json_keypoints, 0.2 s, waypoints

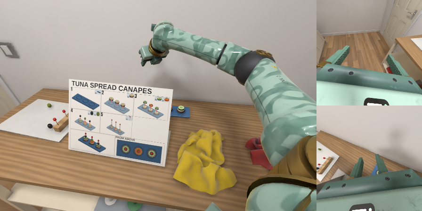R 674 -429 280, 71 -12 -69, -17 -99 1, 36. L 280 572 325, 82 39 -43, 37 -92 -12, 110. Base. Head -38 38. Camera 122 -55 541, 62 -49 -61, -62 -78 0
{"right": {"points": [588.2, -414.2, 363.0, 678.2, -401.6, 279.8, 668.9, -456.7, 280.1]}, "left": {"points": [182.1, 525.4, 376.1, 304.2, 511.9, 316.7, 256.1, 631.6, 332.8]}, "base": [0.0, 0.0, 0.000], "head": [-0.671, 0.660]}

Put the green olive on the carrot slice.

{"right": {"points": [588.8, -413.1, 363.0, 678.7, -400.6, 279.7, 669.5, -455.7, 280.2]}, "left": {"points": [182.5, 526.3, 375.6, 304.7, 512.7, 316.3, 256.6, 632.4, 332.2]}, "base": [8.4, 10.4, 0.000]}
